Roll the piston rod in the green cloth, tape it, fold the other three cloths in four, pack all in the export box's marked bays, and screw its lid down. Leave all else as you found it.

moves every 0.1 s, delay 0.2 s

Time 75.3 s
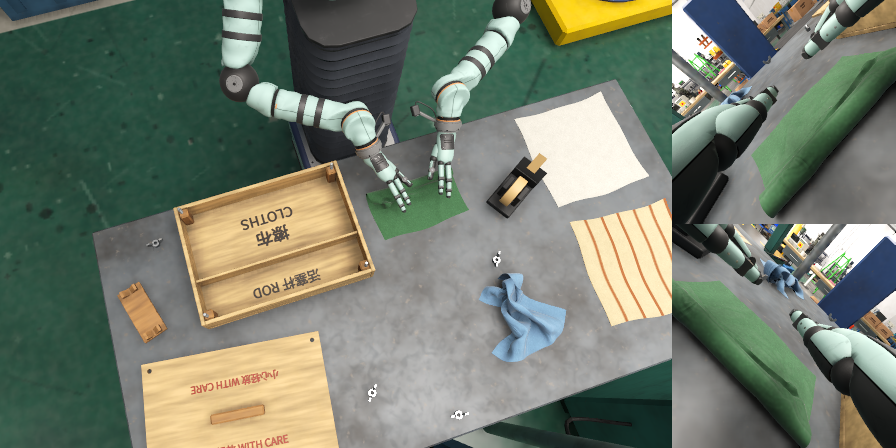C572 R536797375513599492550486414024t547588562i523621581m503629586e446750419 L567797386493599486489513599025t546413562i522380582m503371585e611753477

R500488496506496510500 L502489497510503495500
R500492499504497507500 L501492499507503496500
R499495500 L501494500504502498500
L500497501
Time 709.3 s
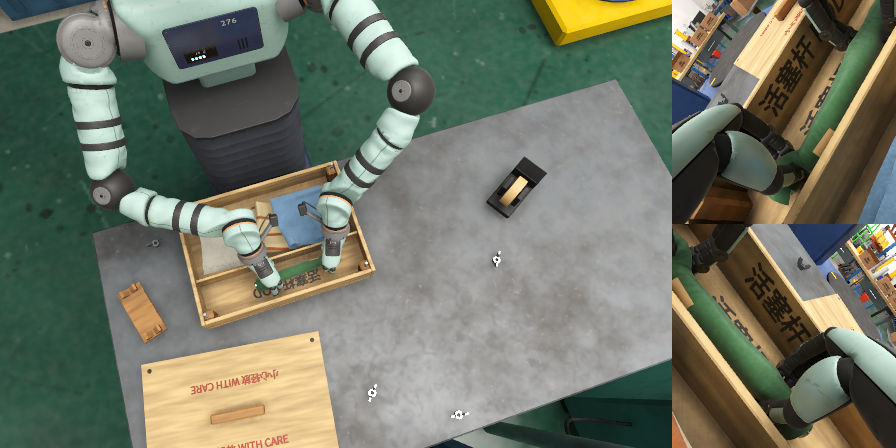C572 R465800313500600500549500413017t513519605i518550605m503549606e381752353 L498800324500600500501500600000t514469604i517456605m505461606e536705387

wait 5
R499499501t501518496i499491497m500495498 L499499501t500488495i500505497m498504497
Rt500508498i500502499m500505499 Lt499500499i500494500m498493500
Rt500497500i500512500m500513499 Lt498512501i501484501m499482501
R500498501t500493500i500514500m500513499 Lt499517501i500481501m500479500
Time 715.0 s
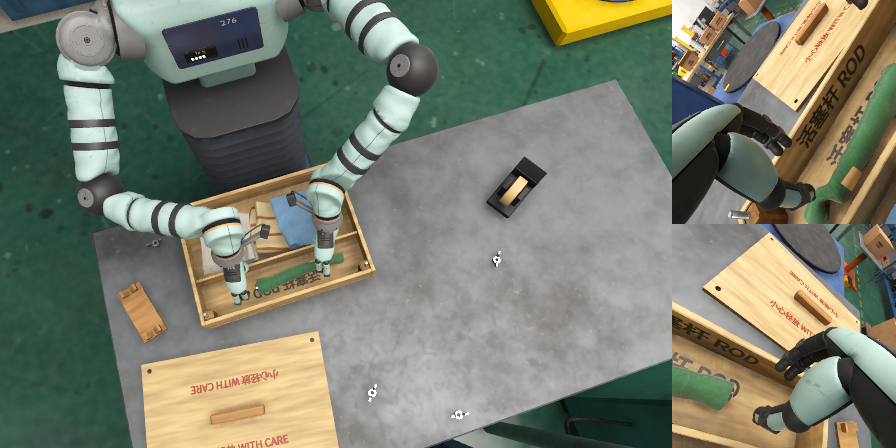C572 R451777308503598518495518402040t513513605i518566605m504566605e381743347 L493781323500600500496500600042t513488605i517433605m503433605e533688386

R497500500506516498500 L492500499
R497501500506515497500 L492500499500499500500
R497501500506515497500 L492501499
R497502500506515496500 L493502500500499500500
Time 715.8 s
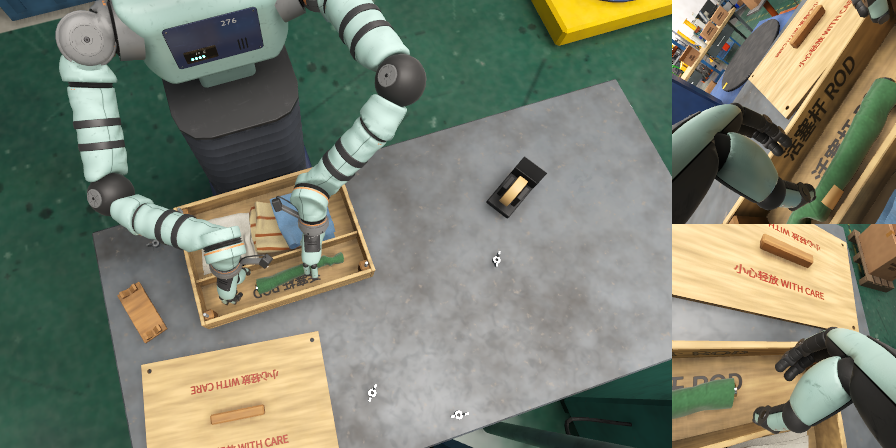C572 R450778307523592531455538420040t513513605i518566605m504566605e385743347 L487783322500600500493500600042t513488605i517433605m503433605e529691382

R499503501505514494500 L494503500
R498503501505515494500 L494503500500499500500
R498504501506515494500 L494502499
R498505502506514494500 L494502499500499500500
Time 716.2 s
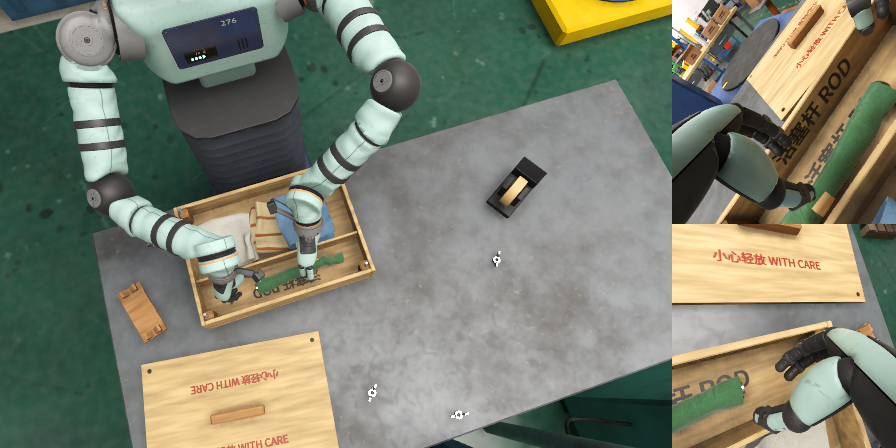C572 R449781307540586532441551437040t513513605i518566605m504566605e384744348 L484785321500600500492500600042t513488605i517433605m503433605e527693381

R499504502506514494500 L494503500
R498504501506515494500 L494503500500499500500
R498504501506515494500 L494503500
R498504502506514494500 L495503500
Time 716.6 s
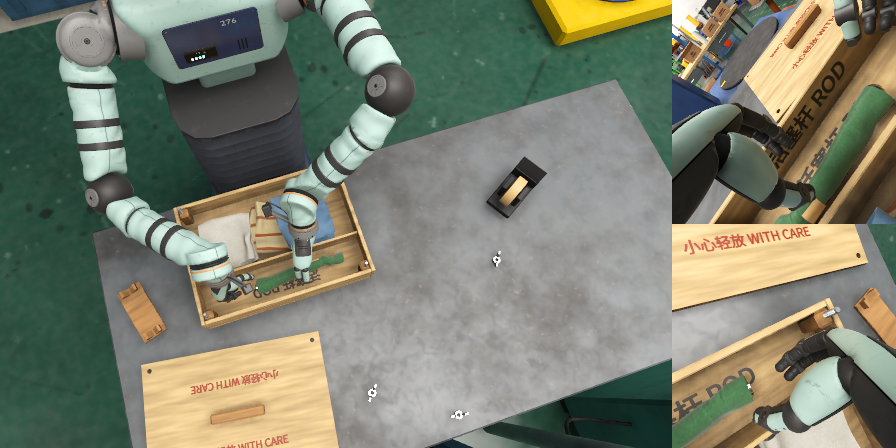C572 R449783307553579530435561454040t513513605i518566605m504566605e382746349 L482787320500600500491500600042t513488605i517433605m503433605e524695380

R499503502505513495500 L495502500500499500500
R499502502504510496500 L496501501
R500501501503507497500 L497501501
R500500501
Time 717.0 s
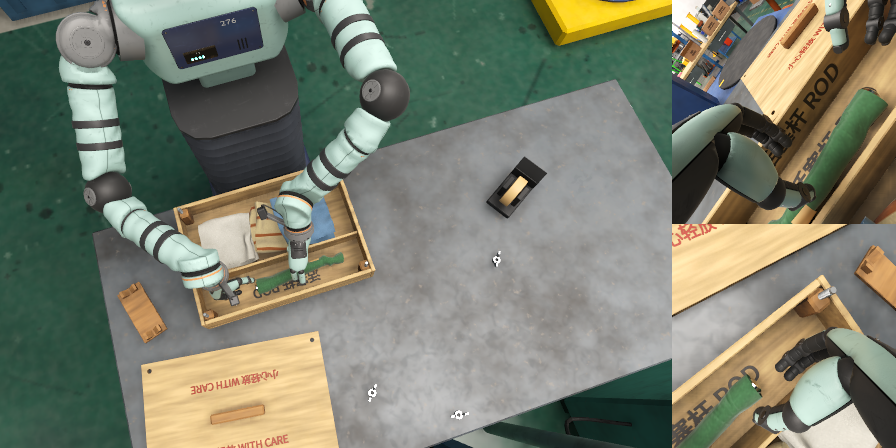C572 R449785307566572523433570475040t513513605i518566605m504566605e380748351 L479788320500600500489500599042t513488605i517433605m503433605e522697379

hold
L501498501
hold
hold
hold
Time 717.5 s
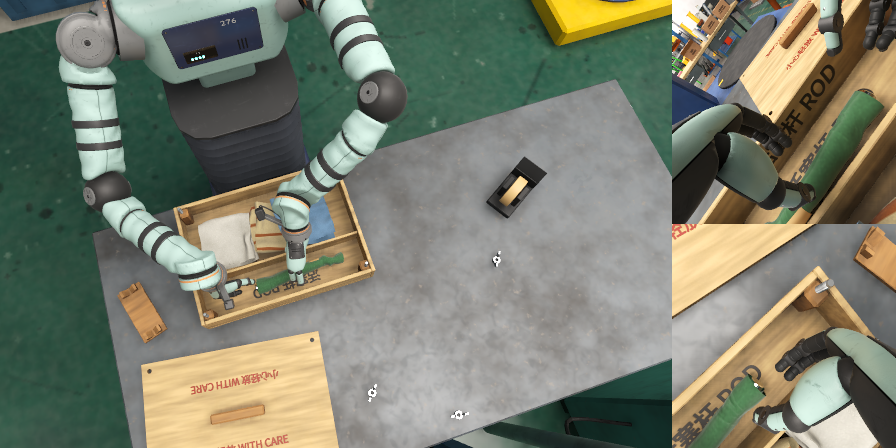C572 R449786307567571523433571478040t513513605i518566605m504566605e380749351 L479789319500600500489500599042t513488605i517433605m503433605e522697379

Rt504502500i500503500m500501500
Rt525515498i501516499m500510501
Rt542533488i502535492m500530500
Rt542550473i504547480m500548491
Rt519558462i504539478m500551481
Rt492550465i503522484m500535480
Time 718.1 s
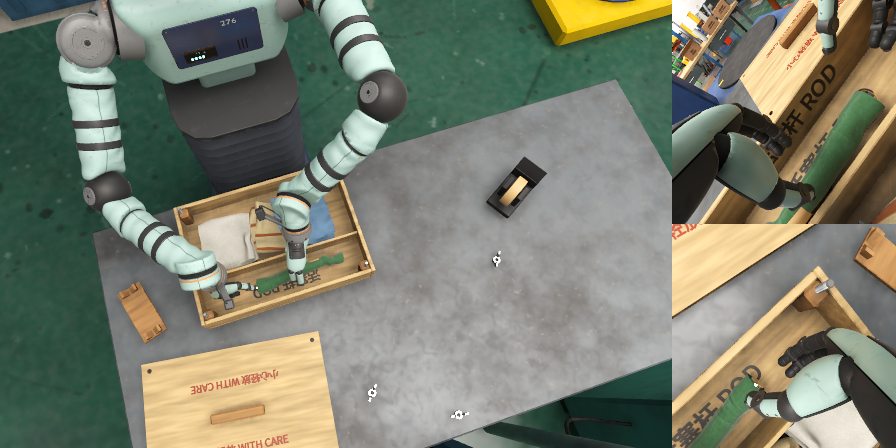C572 R449786307567571523433571478043t544530601i519588603m503584607e380749351 L479789319500600500489500599042t513488605i517433605m503433605e522697379

Rt485530479i501509492
Rt489513491i499499501m500505495
Rt497497502i494481515m500484512
Rt497483509i491453524m500443517
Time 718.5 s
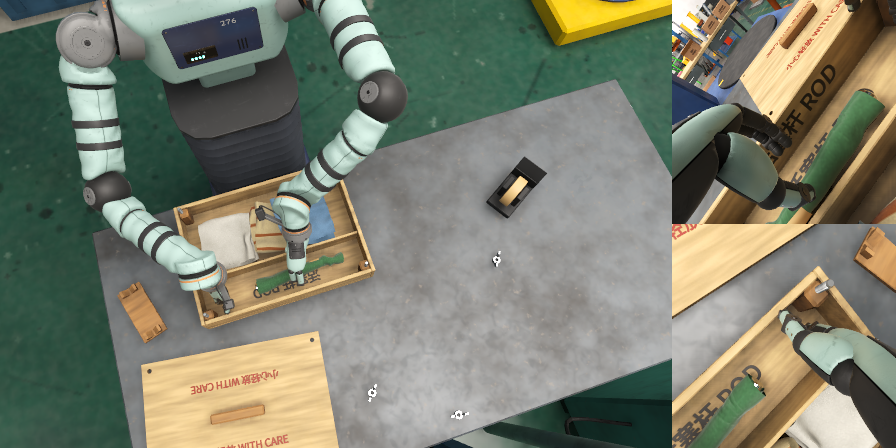C572 R449786307567571523433571478025t549585564i522619583m503627587e380749351 L479789319500600500489500599042t513488605i517433605m503433605e522697379

Rt488470511i494432519m501415492
Rt477461504i498438507m502429467
Rt476465497i500461499m502461458
Rt482477496i500487498
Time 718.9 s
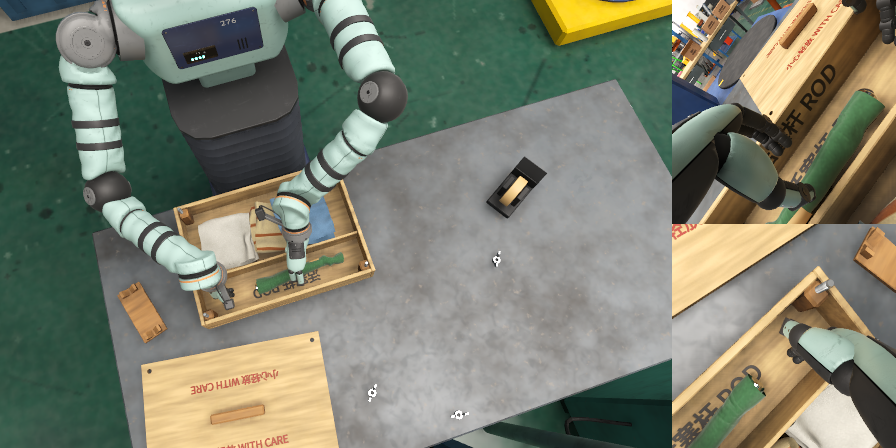C572 R449786307567571523433571478000t541568573i514568608m503558598e380749351 L479789319500600500489500599042t513488605i517433605m503433605e522697379

Rt491489496i500498500
Rt494495498i500497499
R500500501t497498498i500497499m500500499 L500500501t500498500i500501500
R500503502500500499500i500497499 L500502501499499500500t500493500i500504500m500502500
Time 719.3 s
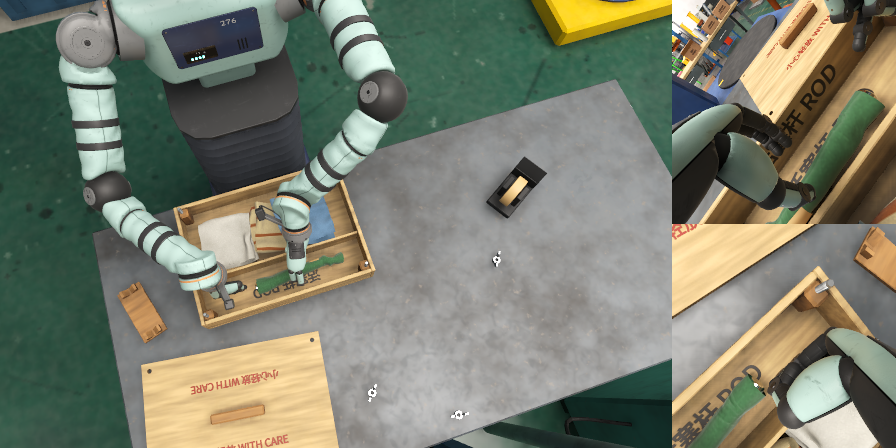C572 R449786307567571523433571478000t520539569i514544606m505536563e380749351 L479789319500600500489500599042t513488605i517433605m503433605e522697379

R501508502500500498500t499499499 L500504500499498500500t500497500i500502500
R502512502501500497500 L500506500500498500500t500496500i500503500e495505498
R502514502501500497500 L500509500500498500500t500501500i500501500m500502500e493507497
R502514502500500497500 L500511500
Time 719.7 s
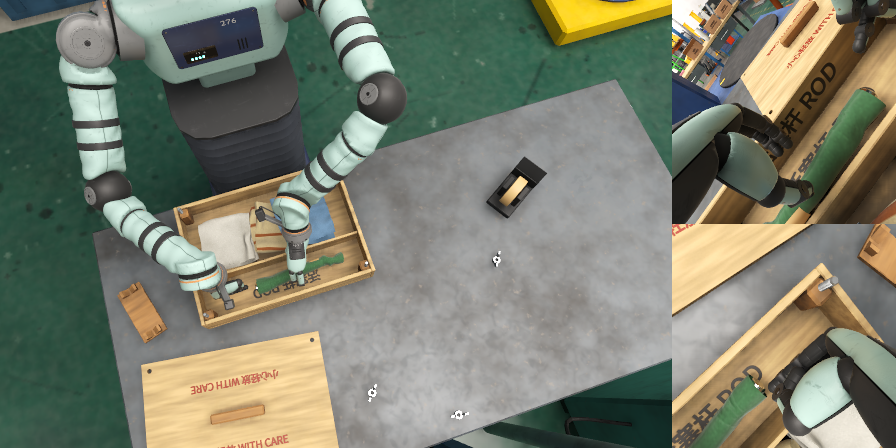C572 R449789307568569523434572478000t518537568i514541605m505536562e380751353 L479791319500600500487500599036t513484605i517436605m503435605e521699378

R501514502500500498500 L500513501500499500500
R501514502 L500513501
R501512501500500499500 L500512501
R500507501 L501508501
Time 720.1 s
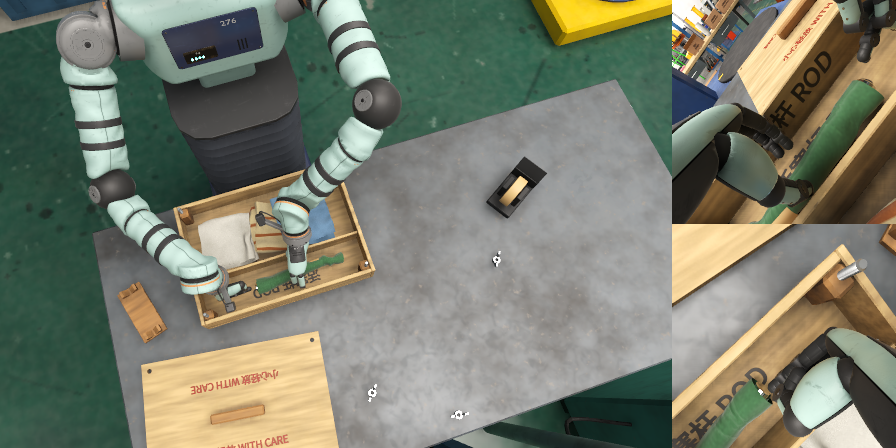C572 R450796307571567524437575479000t518537568i514541605m505536562e381753355 L479796319500600500486500599036t513485605i517437605m503436605e519704378

R500503502
L500500502
hold
hold
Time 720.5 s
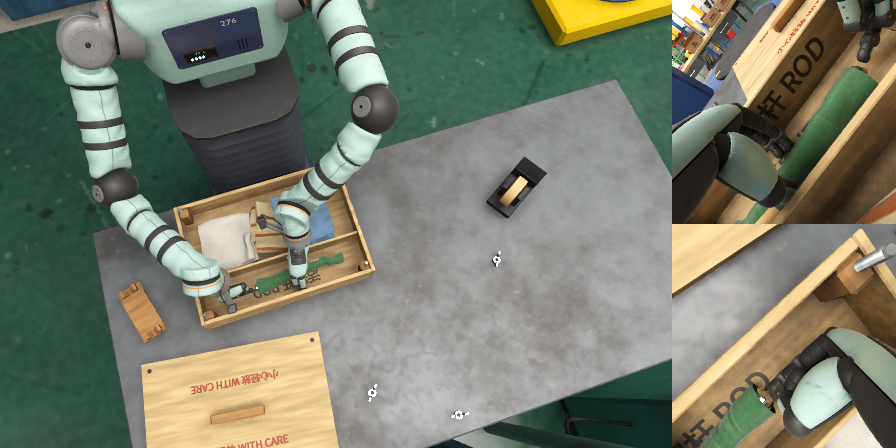C572 R451799308571566524438575479000t518537568i514541605m505536562e381754356 L479800319500600500486500599036t513485605i517437605m503436605e519707378

hold
Lt500495500i500505500m500505500
hold
Lt500495500i500505500m500505500
Lt500495500i500505500m500505500
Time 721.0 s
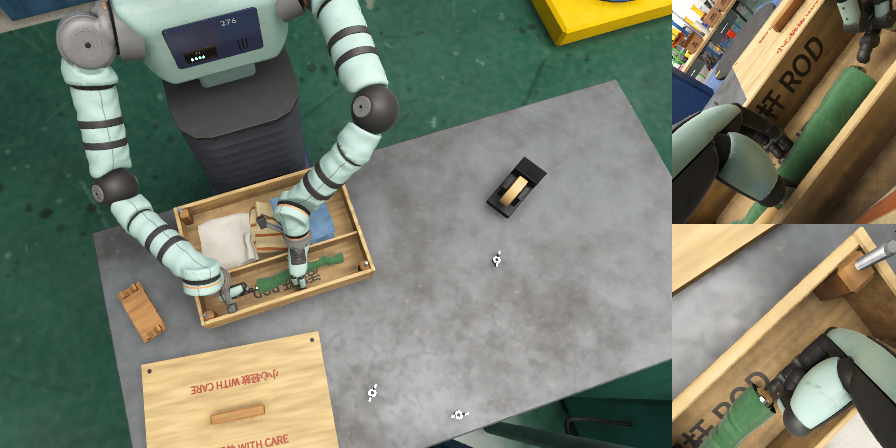C572 R450799308571566524438575479000t518537568i514541605m505536562e381754356 L479800319500600500486500599030t513482605i517440605m503439605e519707378

Lt500495500i500505500m500505500
Lt500495500i500505500m500505500
Lt500494500i500506500m500505500
Lt500493499i500507499m500505500
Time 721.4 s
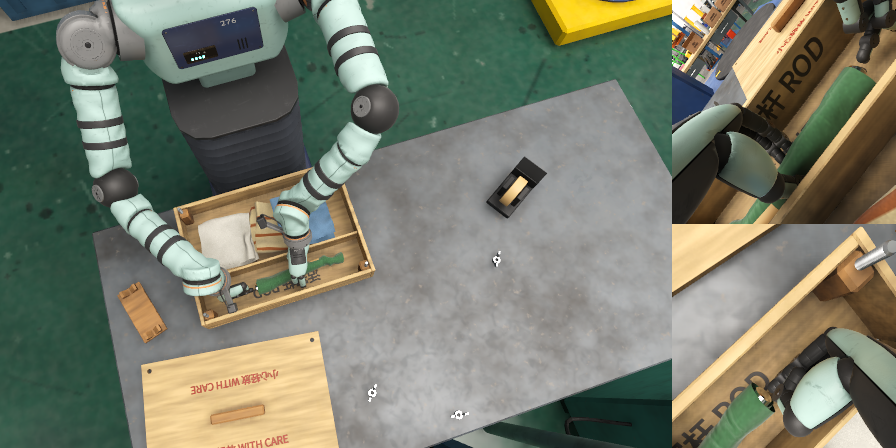C572 R450799308571566524438575479000t518537568i514541605m505536562e381754356 L479800319500600500486500599022t513480605i517444606m503446605e519707378

Lt500497499i500508499m500505500
Li500504499m500505500
Lm500506500
Lm500506499
Lt500495499i500505499m500502499
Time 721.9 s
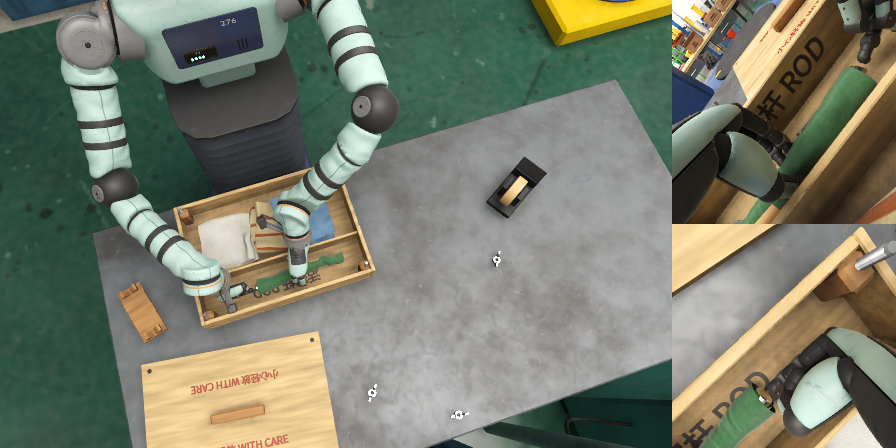C572 R450799307571566524438575479000t518537568i514541605m505536562e381754356 L479800319500600500485500599021t513481605i517445606m503449606e519707378

Lt500490498i500507498m500503498
Li500507498
hold
hold
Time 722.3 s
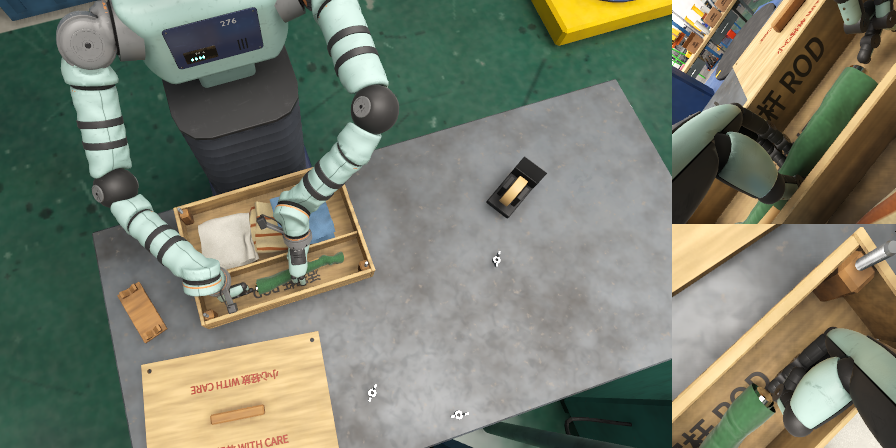C572 R450799308571566524438575479000t518537568i514541605m505536562e381754356 L479800319500600500485500599020t513481605i517446606m503450606e519707378

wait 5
R500499502
R501500502
R502500503
R503500504
R504499504
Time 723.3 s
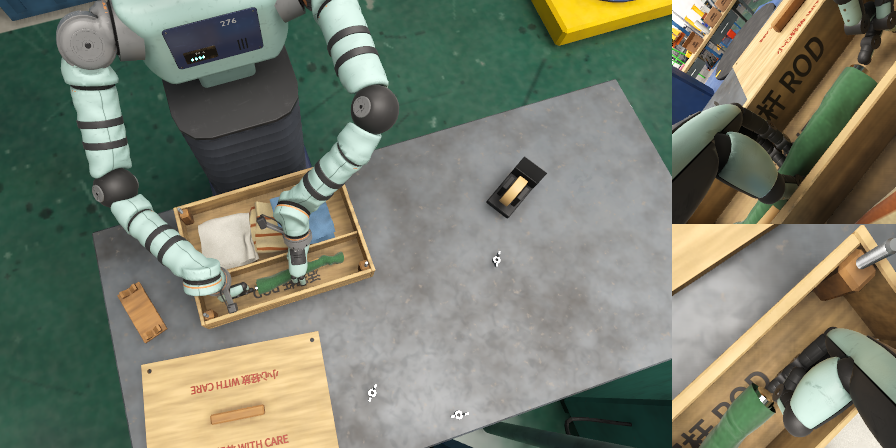C572 R451800308571566524437575479000t518537568i514541605m505536562e381754356 L479800319500600500485500599020t513481605i518446606m503450606e519707378

R505499504
R505499504
R506499504
R506498504
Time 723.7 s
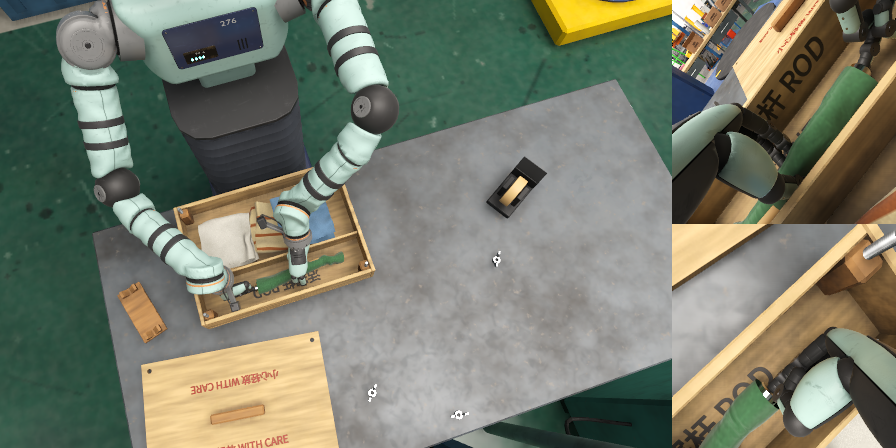C572 R452800309571566524437575479000t518537568i514541605m505536562e382755356 L479800319500600500485500599020t513481605i518446606m503450606e519707378

R506498504
R505499503
R504499503 L499498501
hold
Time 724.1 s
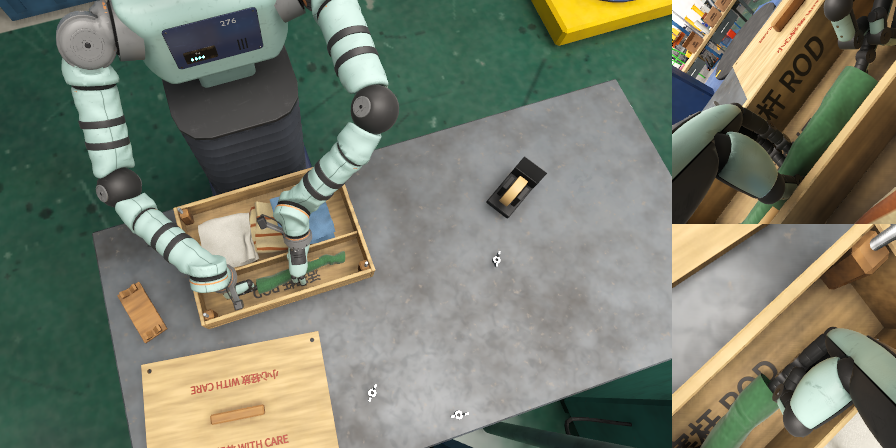C572 R454800310571566524437575479000t518537568i514542605m505536562e383755356 L479800319500600500485500599020t513481605i518446606m503450606e519707378

hold
hold
R502499502
R503499502
R503499503500500499500
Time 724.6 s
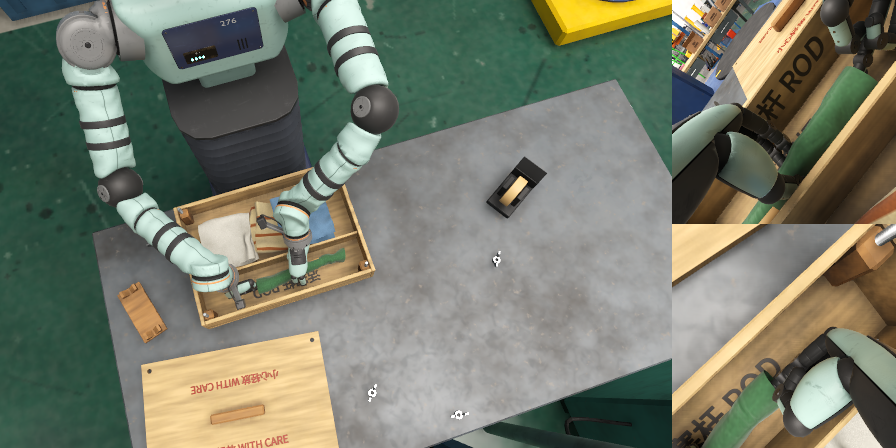C572 R455800310571566524437575479000t518537568i514541605m505536562e384755356 L479800319500600500485500599020t513481605i518446606m503450606e519707378

R504499503i500499499
R504498503i500498499
R504498503i500499500
R504499503501500499500i501497499
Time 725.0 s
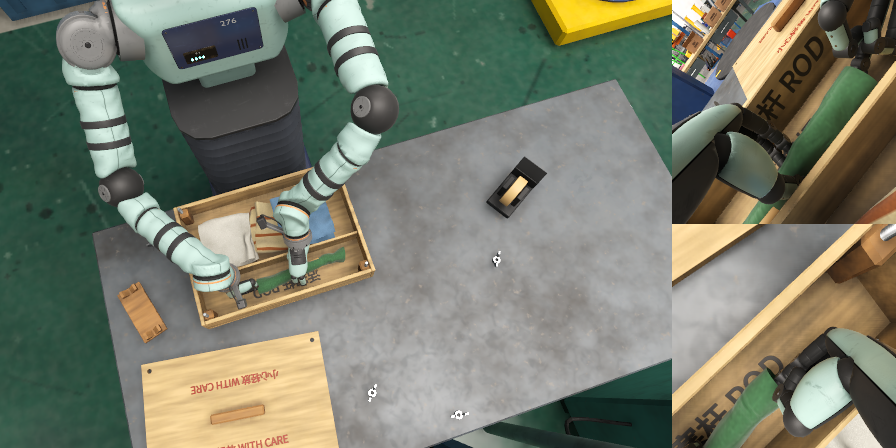C572 R456800310572565524438576479000t518537568i514541605m505536562e384755356 L479800319500600500485500599020t513481605i518446606m503450606e519707378

R504499503i500501500
Ri500498499
R503498503i500497499
hold
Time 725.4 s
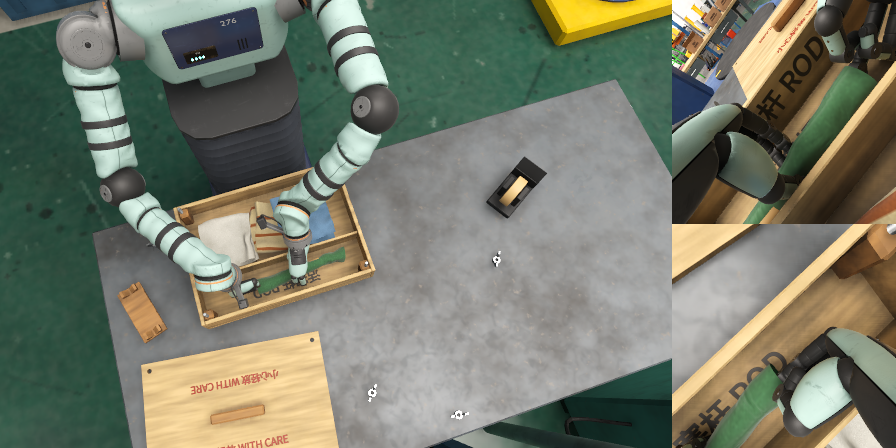C572 R457800311573565524439576480000t518537568i514542605m505536562e385755356 L479800319500600500485500599020t513481605i518446606m503450606e519707378

Ri500500499
Ri500499499
Ri501496498
Ri501495498
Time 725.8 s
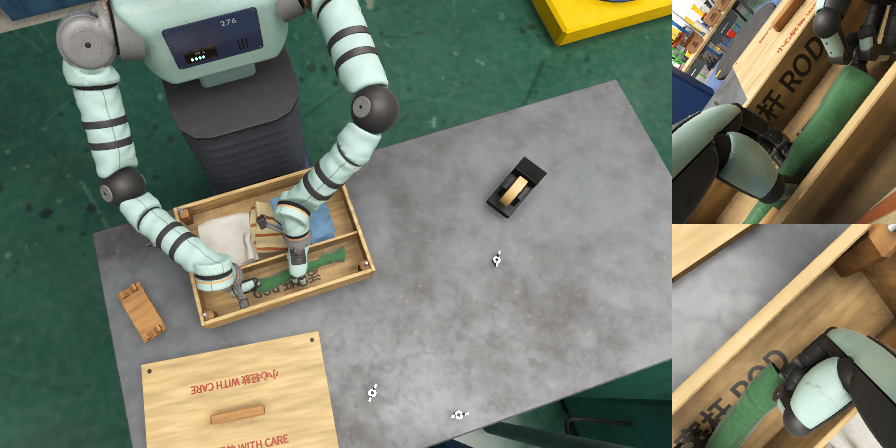C572 R457800311572565524439576480000t518537568i514541604m505536562e385755356 L479800319500600500485500599020t513481605i518446606m503450606e519707378

Ri501493498
R499498501i501493497 Lt500494499i500503499m501499499
R497498500i501493497 Lt500500499i500495500m500492500
R495498499 Lt500504499i500491499m500487499
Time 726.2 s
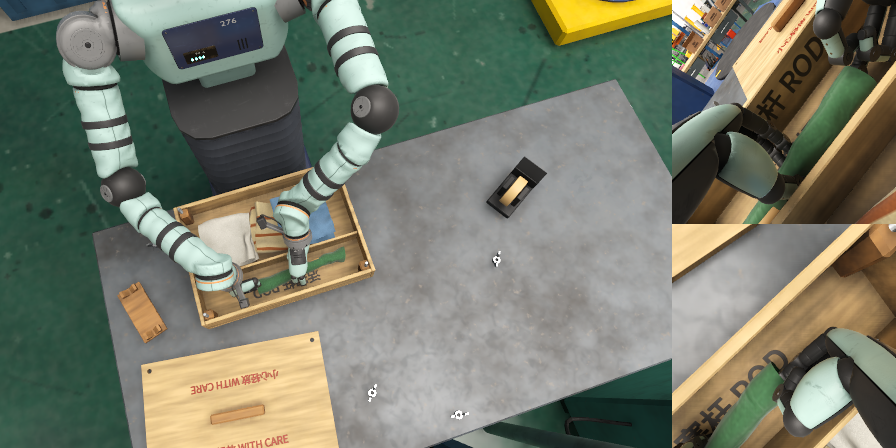C572 R457800311573564524439576480000t518537568i515536603m505536562e385755356 L479800319500600500485500599021t513481605i518446606m503449605e519707378

R492498498i500500501 Lt500505499i500490499m500487500
R491498498499500501500i499505503 Lt500505500m500492500
R491498498 Lt500502500i500497500
R492498498i499504502
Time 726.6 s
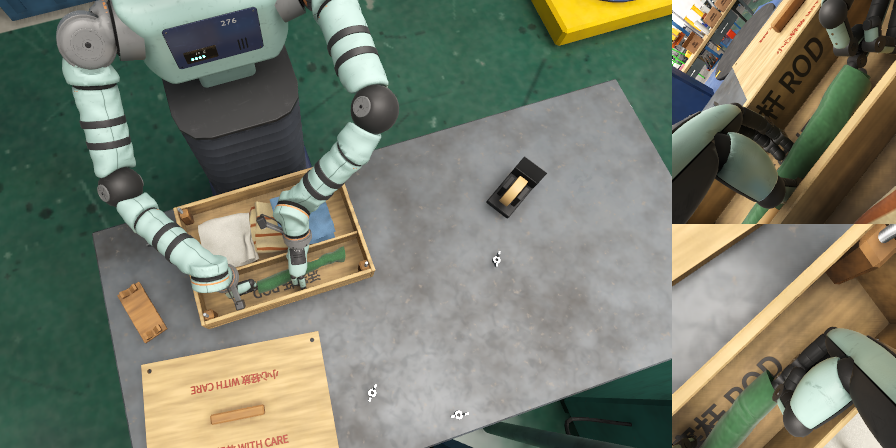C572 R454800310572565524438576480000t518537568i515536603m505536562e383755356 L479800319500600500486500599035t513484604i518436605m503437605e519707378

R492498499 Lt500501500
R494498499500500501500
R496498500
hold
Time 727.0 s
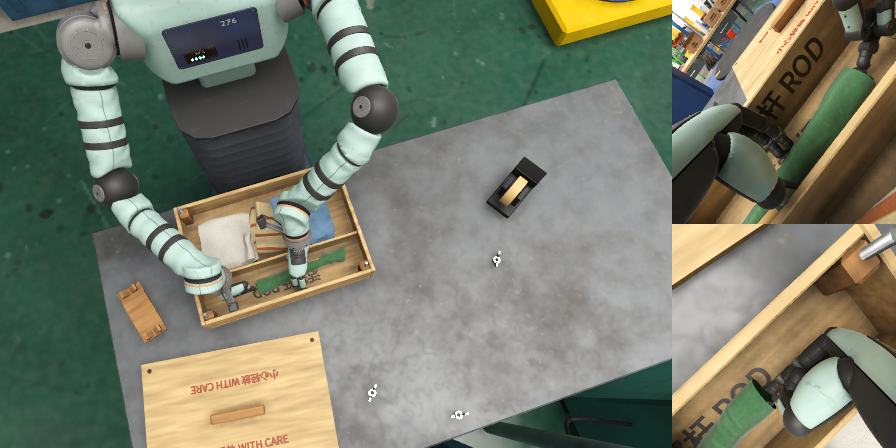C572 R451800308572566524438575480000t518537568i515539604m505536562e381755356 L479800319500600500486500599037t513485604i518436605m503436605e519707378

hold
R500498501 Lt500501501
hold
hold
Lt500499500
hold
L501499501
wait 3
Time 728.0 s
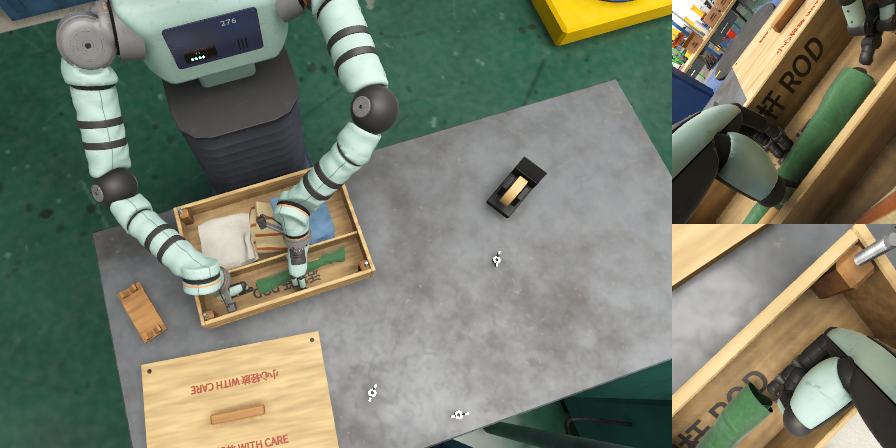C572 R450800308571566524437575480000t518537568i515539604m505536562e381755356 L479800319500600500486500599037t513485605i518436605m503436605e519707378

R499491500499500501500 L500492501
R498483500498499503500 L500485502
R498478499497496506500 L502480502
R497476499496493508500 L504478502
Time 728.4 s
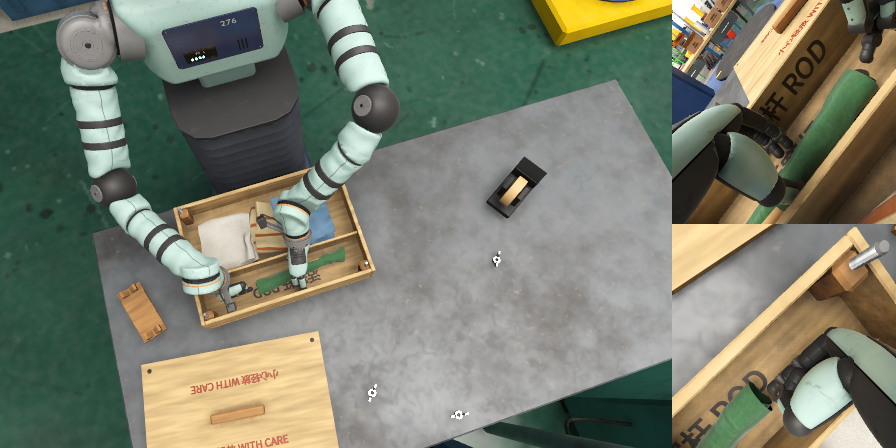C572 R450796308570568523436574478000t518537568i515539604m505536562e380754355 L479797319500600500486500599037t513485605i518436605m503436605e520704378

R497478498495490508500 L505482503e505485502
R497482498494488508500 L506487503500501500500e504487502
R497485499494487508500 L506489503
R497486498494486508500 L506489503
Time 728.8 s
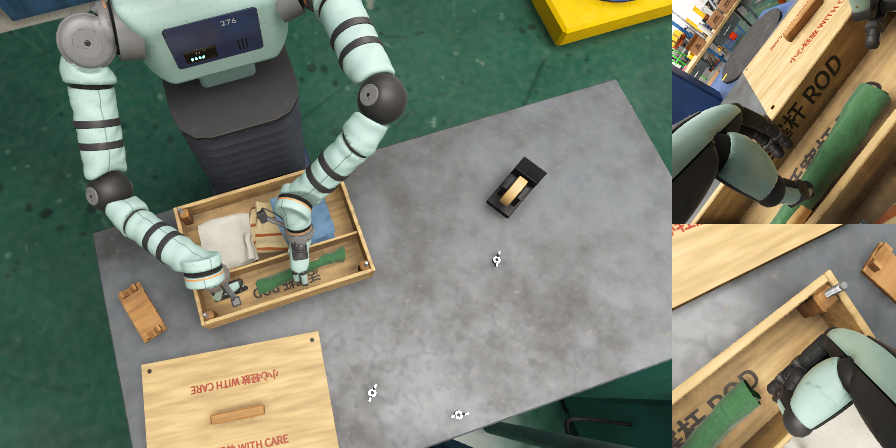C572 R448788307558577526432564463000t518537568i515539604m505536562e381748351 L481790319500600500486500599037t513485605i518436605m503436605e522698379

R497487499494486507500 L506490503500501500500
R497486499494487507500 L506490503
R497487499494487507500 L506490503
R498487499494486507500e504495497 L506490504
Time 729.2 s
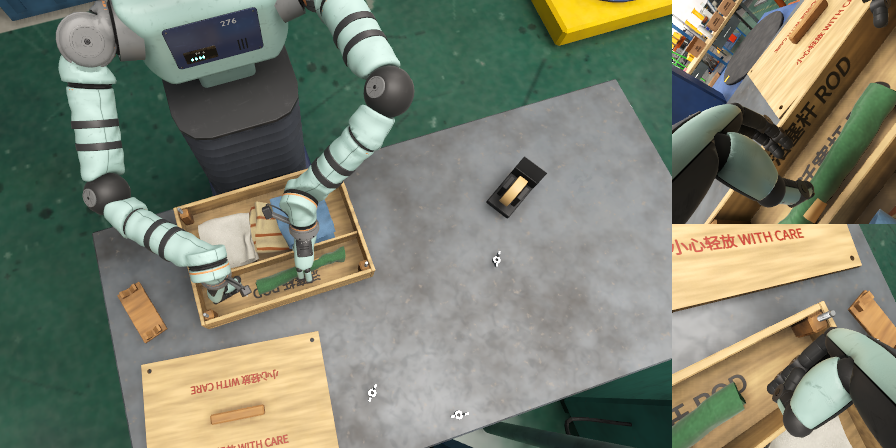C572 R446783305541586529436550442000t518537568i515539604m505536562e381745348 L484785320500600500487500599037t513485605i518436605m503436605e525694380

R497487499494486507500e504496498 L507490504500501500500
R497487499493487507500 L507490503
R497487499493487507500 L506490503
R496487499494486507500 L506490503
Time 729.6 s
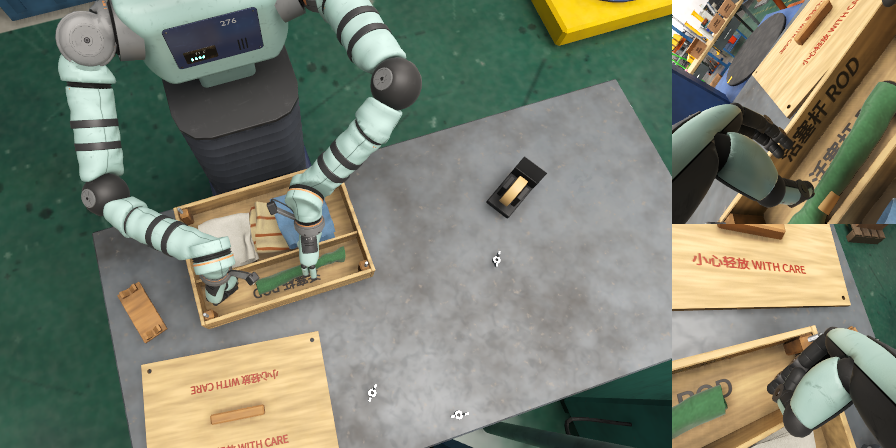C572 R444778304525593527445537425000t518537568i515539604m505536562e382742347 L487782321500600500488500599037t513485605i518436605m503436605e528691382

R495488498494486506500 L507489503500501500500
R494489498494486504500 L508489503
R493490498494485503500 L509489503
R492491497493485503500 L508489503500501500500
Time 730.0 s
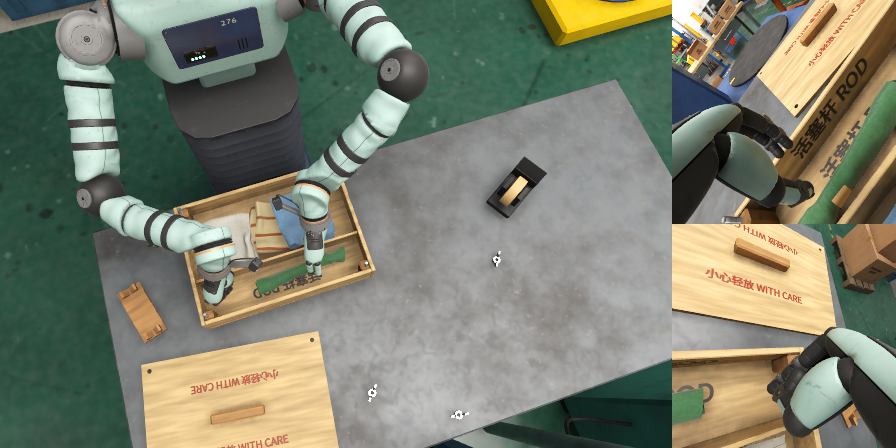C572 R442774303514596523458527413000t518537568i515539604m505536562e380740346 L490778322500600500489500599037t513485605i518436605m503436605e531687385

R491491496493485502500 L509489503
R490491496494485502500 L510489503
R490492496494485501500 L510489503500501500500
R490493495494485501500 L509488503
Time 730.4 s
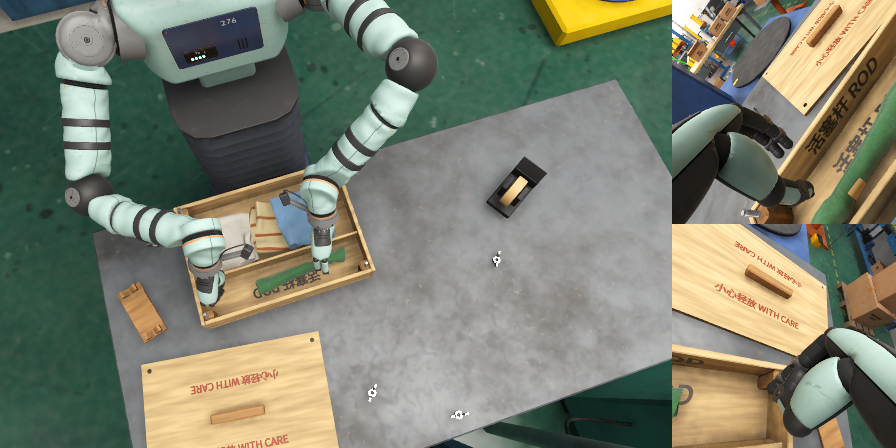C572 R438770301505599515479516404000t518537568i515539604m505536562e373740346 L494774323500600500490500599037t513485605i518436605m503436605e534684387

R490492495494485501500 L510488503e502489505
R489492496494485501500 L510489503500501500500e502489505
R489493496494485501500 L509489502e503492505
R490492495494485500500 L509488502e504492506
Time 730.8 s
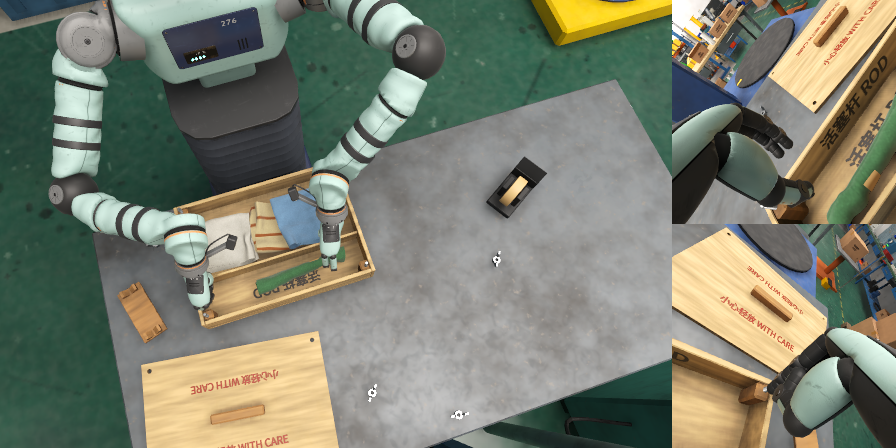C572 R433768298501600507502507400000t518537568i515539604m505536562e365740347 L499769324500600499492501600037t513485605i518436605m503436605e537679391

R492495497496489500500 L507491503e504496505
R495495499497494500500 L505494502500501500500
R498497500498497500500
hold
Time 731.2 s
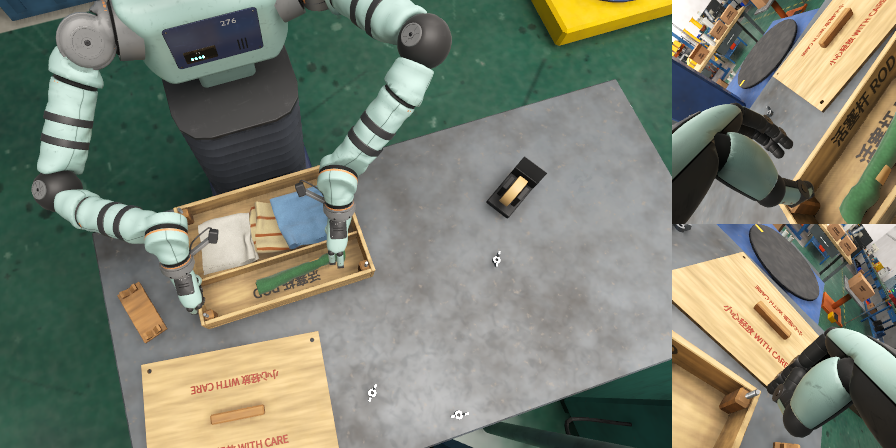C572 R430766296500600500519500402000t518537568i515539604m505536562e358739348 L502766324500600499493501600037t513485605i518436605m503436605e539677393

hold
hold
Rt500500502i499504502m500500501
Rt499500512i499516504m500501510
Rt497486531i499531504m499508527
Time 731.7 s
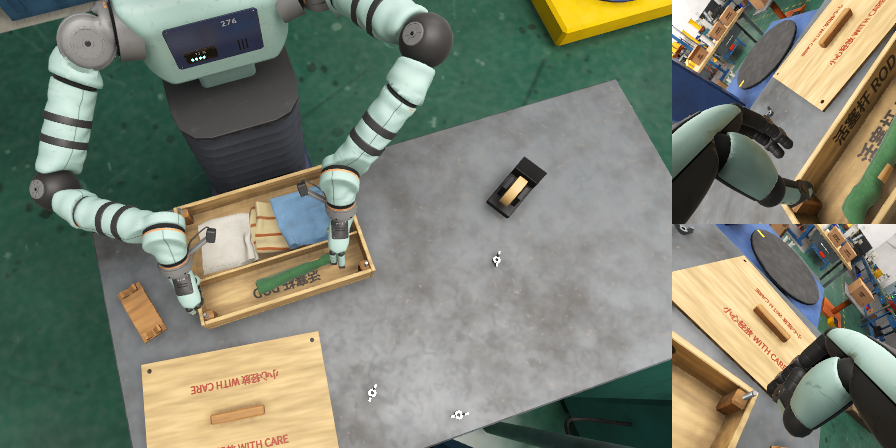C572 R430766295500600499520499402000t518537568i515540604m505536562e358739348 L502766324500600500493500600037t513485605i518436605m503436605e539677393

Rt496462535i501538501m498532540
Rt496454524i503533498m498550533
R500498501t498465509i503523496m499546517
Rt499482499i503513497m500527504
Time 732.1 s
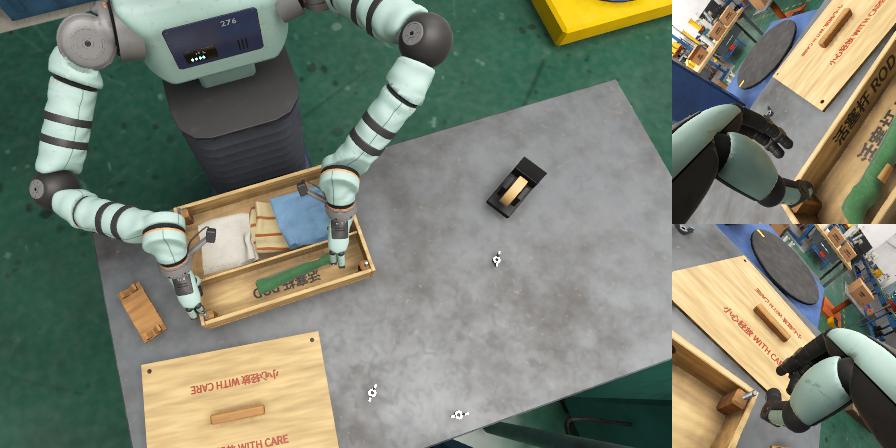C572 R430766296500600500520500402047t514509605i515576607m503561602e358739348 L502766324500600500493500600037t513485605i518436605m503436605e539677393

Rt500492498m500511499
hold
hold
R497499497t500509501i500494501m500495500 L509498501500496500500i500501500
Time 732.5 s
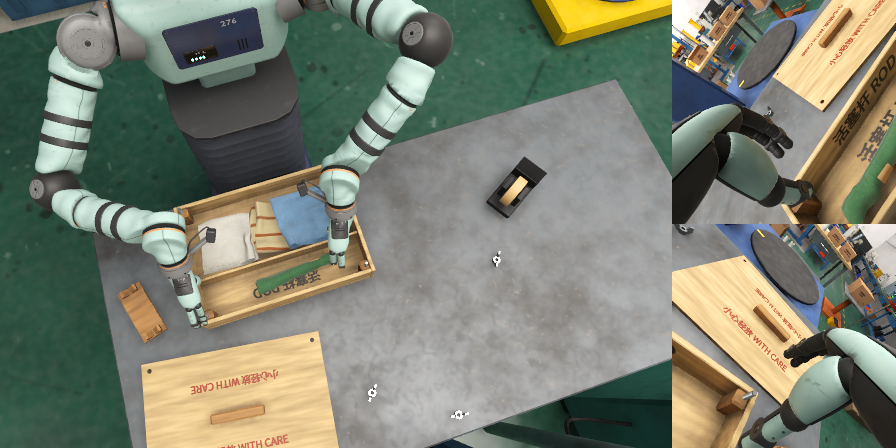C572 R430766295500600500520500402080t513490603i517589604m503589605e358739348 L502766324500600500493500600037t513485605i518436605m503436605e539677393

R494500491500501500500t500515501i500488501m500489500 L519498500500492500500
R490500486500502500500t500516501i500488501m500488500 L529499498500489500500
R488501482500503500500t500513500m500488500 L538499497500486500500
R487501480500503500500t500506500i500493499m500488500 L541499497500484500500
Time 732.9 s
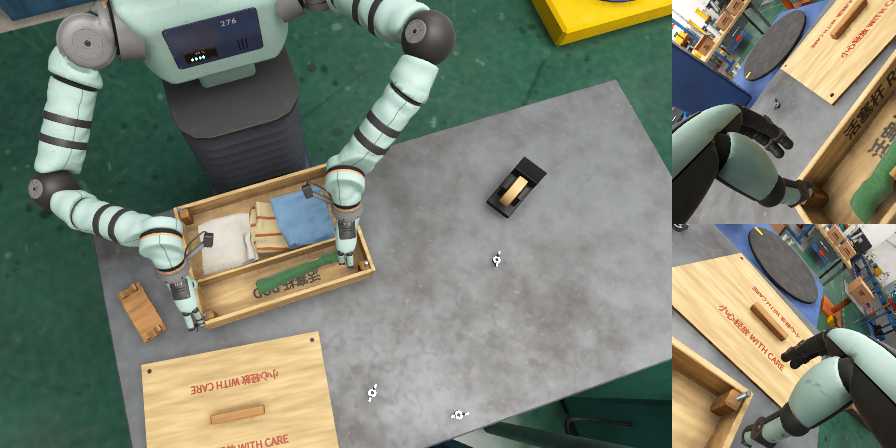C572 R427766292500600500518500402064t513502605i517577606m503580605e358738348 L510766324500600500482500598036t513485605i518437605m503436605e541677395

R487501479500503500500t500507500i500491499m500490500 L542498497500484499500e504499504
R487501480499503500500t500511500i500496500m500498500 L541498498500484499500
R486501481499503500500t500503500m500499500 L540499498500484500500
R486502481i500499500m500499500 L539501498500484500500
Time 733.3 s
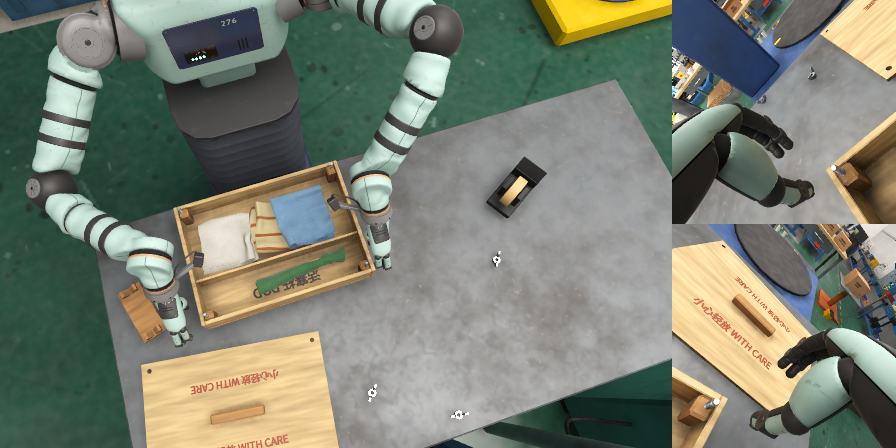C572 R422768282500600500514500401045t513511605i517569605m503569605e358736347 L528766322500600500459500591036t513485605i518437605m503436605e544677398

R488502481500502500500t500509498i500490499m500494499 L538502498500484499500e508514503
R488503482500503500500t500499500i500499500m500498500 L536504500500484499500
R489503483499503500500t500503500i500498500m500498500 L536505500500484500500
R489503484499503500500t500494500i500502500m500501500 L535505500499485499500
